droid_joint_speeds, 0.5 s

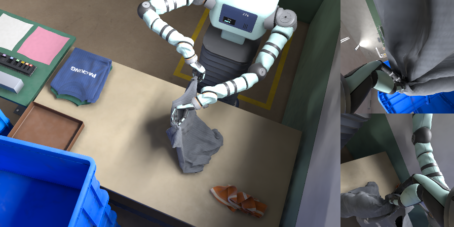R joints 71 61 -67 118 98 -55 -10, 425 -77 1192, 34 1 -94, -2 100 0, 0, tips 13 30 105, 18 42 105, 5 43 106. L joints 71 8 -44 45 59 -33 -60, 695 -74 1192, 87 1 -50, -2 100 0, 0, tips 13 -31 105, 19 -43 106, 2 -45 105. Torso joints 444. Base. Camera 1418 122 2671, -45 -15 -88, -39 92 5

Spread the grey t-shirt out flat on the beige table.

[0.07, -0.15, -0.04, -0.04, -0.10, -0.04, 0.17, 1.00, 0.000, 0.000, 0.000, 0.000, 0.000, 0.000, 0.000, 0.000, 0.000, -0.10, 0.15, 0.02, 0.22, 0.02, -0.07, 0.03, 1.00, 0.000, 0.000, 0.000, 0.000, 0.000, 0.000, 0.000, 0.000, 0.000, 0.000, 0.002, -0.050, 0.004]
